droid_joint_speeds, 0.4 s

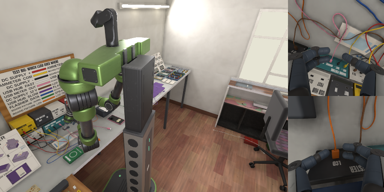R joints 7 16 86 -33 -98 -91, 568 -321 854, 9 11 -99, 17 98 12, 29, tips 0 -23 129, 12 23 130, -12 22 130. L joints -39 8 105 -37 -113 -58, 489 -17 913, 35 -20 -92, 4 98 -20, 27, tips 0 22 129, 12 -22 131, -12 -21 131. Torso joints 663. Base. Camera -372 691 1757, 28 -82 -50, -94 -33 2

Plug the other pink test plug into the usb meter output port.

[0.16, -0.43, 0.77, -0.10, -0.22, -0.37, 0.78, 0.000, 0.000, 0.000, 0.000, 0.000, 0.000, 0.000, 0.000, 0.000, -0.06, -0.20, 0.17, 0.49, 0.01, 1.02, 0.79, 0.000, 0.000, 0.000, 0.000, 0.000, 0.000, 0.000, 0.000, 0.000, 0.000, 0.000, 0.000, 0.000]
